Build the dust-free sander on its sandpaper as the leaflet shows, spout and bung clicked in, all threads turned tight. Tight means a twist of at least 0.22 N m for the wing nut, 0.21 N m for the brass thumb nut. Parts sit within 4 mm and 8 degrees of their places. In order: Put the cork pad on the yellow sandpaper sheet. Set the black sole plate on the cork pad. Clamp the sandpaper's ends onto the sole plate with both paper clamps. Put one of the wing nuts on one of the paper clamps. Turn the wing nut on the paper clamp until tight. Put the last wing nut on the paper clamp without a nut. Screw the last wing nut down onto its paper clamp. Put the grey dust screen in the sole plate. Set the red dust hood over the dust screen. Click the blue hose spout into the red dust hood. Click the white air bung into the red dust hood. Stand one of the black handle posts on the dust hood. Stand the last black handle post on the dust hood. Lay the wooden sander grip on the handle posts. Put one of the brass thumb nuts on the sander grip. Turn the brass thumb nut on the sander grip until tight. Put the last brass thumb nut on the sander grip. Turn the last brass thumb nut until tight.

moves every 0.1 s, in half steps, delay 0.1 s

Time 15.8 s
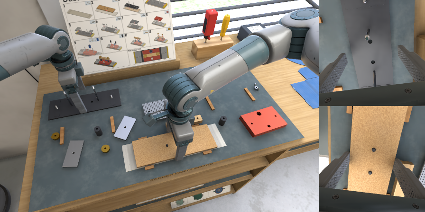C553 R507655320500600500475500597093e583571354 L418650366500600500473500596110e392563287

hold
R501500498
hold
hold
R502500499502500501517
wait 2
R502500499500500500500
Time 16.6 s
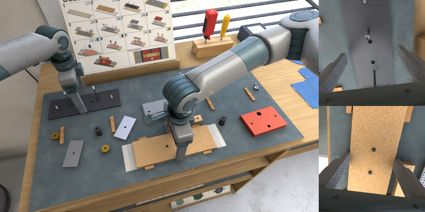C553 R507656320500600500475500597093e583571354 L418650366500600500473500596110e392563287

hold
R501500498
R501492498e498490501 L502502499
R502482499 L502510499
R497464510500502500500 L503518497499500502500
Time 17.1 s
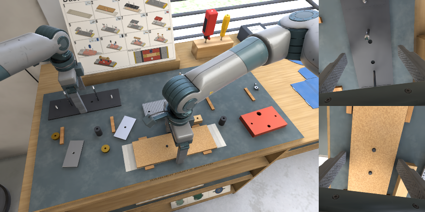C553 R507656320500600500475500597110e583571354 L418650366500600500472500596110e392563287

R491446526500508500500 L501520496
R480438559500520500500 L502516499
R467440595500532500500
R458444621500540500500 L502502499500500500472
R452446636500544500500 L502498499
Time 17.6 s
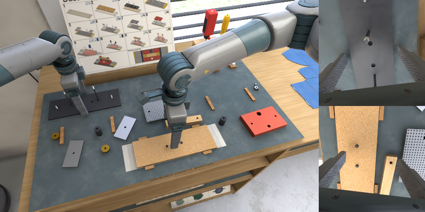C553 R502645332500600500487500599110e583564355 L418654366500600500472500596108e393565288

R451448640502546501500
R450448642502546501500
R453450630502542501500
R460456613502538501500
R470466587502528501500
